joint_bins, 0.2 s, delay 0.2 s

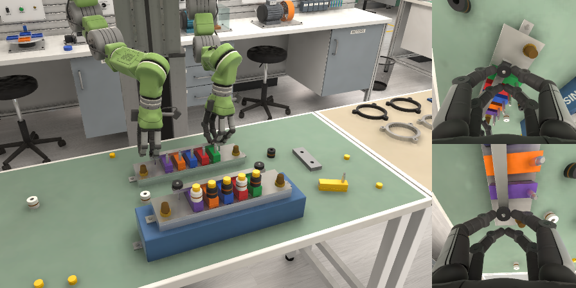R joints -27 -15 72 39 34 -123 60, 468 -44 81, 2 -15 -99, 99 14 0, 23, tips 18 -19 146, 18 20 146, -18 8 146, -18 -6 146. L joints 1 -28 55 81 54 -129 -100, 434 173 81, 8 -13 -99, 85 53 0, 23, tips 19 18 145, 18 -20 147, -18 -7 147, -18 6 146. Torso joints 768. Base. Camera 1433 -18 680, -84 16 -52, 19 98 0

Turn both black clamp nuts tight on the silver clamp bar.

128 128 128 128 128 128 128 84 128 123 128 128 131 128 128 135 128 128 118 128 128 128 128 128 128 128 128 86 128 133 129 128 126 129 128 119 129 128 138 129 128 128 128 128
